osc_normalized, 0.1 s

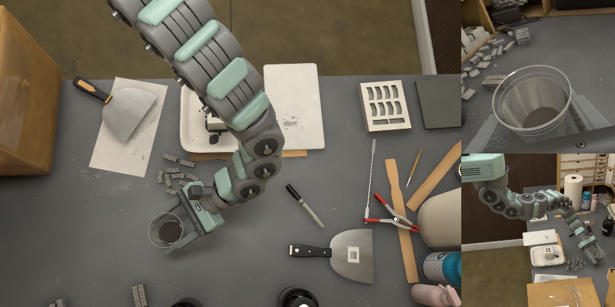R 682 14 63, 43 -75 -50, -87 -50 0, 69. Camera 746 178 981, -27 -1 -96, 1 100 -1

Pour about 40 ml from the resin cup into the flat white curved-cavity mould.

[0.005, 0.037, 0.087, 0.001, -0.005, 0.016, -0.23]
